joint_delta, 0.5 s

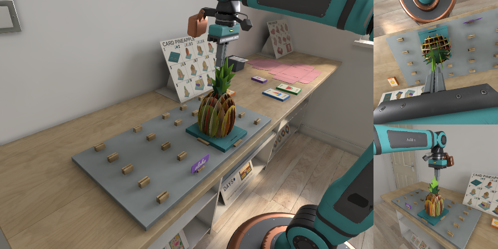R joints -16 -12 99 0 94 -3, 505 126 286, -1 0 -100, -32 95 0, 1. Camera -91 628 520, 71 -46 -53, -51 -86 6

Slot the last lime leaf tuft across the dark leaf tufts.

R500496536500467500499
